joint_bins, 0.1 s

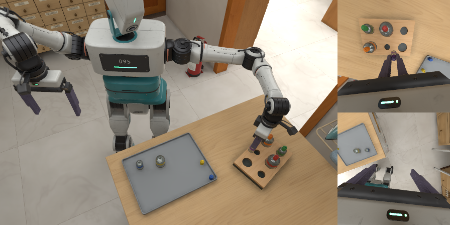R joints 145 28 -118 79 135 -102 44, 439 -178 1230, 0 0 -100, 0 -100 0, 128. L joints 79 87 -72 87 -91 98 -126, 380 574 967, 0 0 -100, 82 -57 0, 18. Torso joints 362. Base. Camera 918 208 1871, -61 -2 -80, -4 100 1

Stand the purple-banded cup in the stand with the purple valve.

128 128 128 128 128 128 128 255 127 129 128 123 127 128 122 0 128 128 128 128
